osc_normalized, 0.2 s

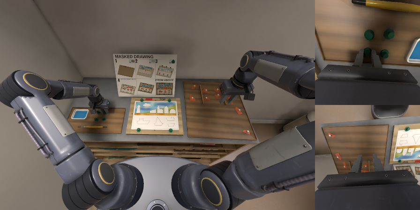R 401 -327 272, 0 0 -100, 0 100 0, 30. L 491 360 21, 0 0 -100, 2 100 0, 21. Base. Head 0 56. Camera 44 0 768, 56 0 -83, 0 -100 0

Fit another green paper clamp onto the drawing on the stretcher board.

[0.000, 0.000, 0.000, 0.000, 0.000, 0.000, 0.45, 0.000, 0.000, 0.000, 0.000, 0.000, 0.000, 1.00, 0.000, 0.000, 0.000, 0.000, 0.000]
